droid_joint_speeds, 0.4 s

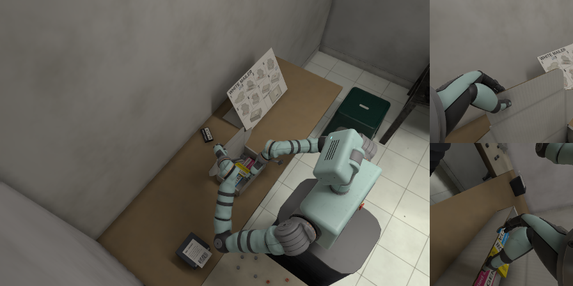R joints 30 24 -40 110 67 -83 -15, 406 -8 61, 31 0 -95, 1 100 0, 77, tips 12 -5 104, 18 85 105, 3 83 106. L joints 43 36 -28 117 50 -75 86, 535 61 266, 27 -56 -78, -94 1 -33, 3, tips 13 -30 104, 18 -47 105, 3 -44 106. Torso joints 286. Base. Camera 14 586 1542, 38 -35 -86, -74 -66 -6

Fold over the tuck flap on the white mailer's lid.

[0.00, 0.00, 0.00, 0.00, 0.00, 0.00, 0.00, 0.05, 0.000, 0.000, 0.000, 0.000, 0.000, 0.000, 0.000, 0.000, 0.000, -0.47, -0.08, -0.04, 0.33, -0.96, 0.55, -0.22, 1.00, 0.001, -0.014, -0.004, -0.001, 0.008, -0.003, 0.001, 0.008, -0.003, 0.000, 0.000, 0.000, 0.000]
